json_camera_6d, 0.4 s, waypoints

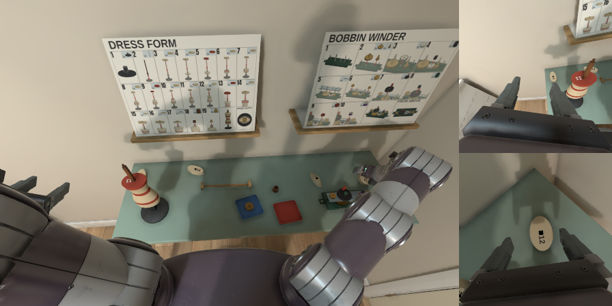R 623 100 887, 26 13 96, 89 37 -29, 94. L -454 83 492, -18 -30 94, 93 26 26, 61. Base. Camera 804, 0 -63 -77
{"right": {"position": [0.623, 0.100, 0.887], "rotation": [0.388, -0.921, 0.021, 0.886, 0.367, -0.285], "gripper": 0.094}, "left": {"position": [-0.454, 0.083, 0.492], "rotation": [0.322, -0.918, -0.232, 0.930, 0.260, 0.261], "gripper": 0.061}, "base": [0.000, 0.000, 0.000]}

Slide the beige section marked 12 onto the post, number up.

{"right": {"position": [0.644, 0.102, 0.895], "rotation": [0.415, -0.910, 0.008, 0.865, 0.392, -0.315], "gripper": 0.094}, "left": {"position": [-0.454, 0.083, 0.492], "rotation": [0.325, -0.915, -0.237, 0.930, 0.264, 0.256], "gripper": 0.061}, "base": [0.000, 0.000, 0.000]}
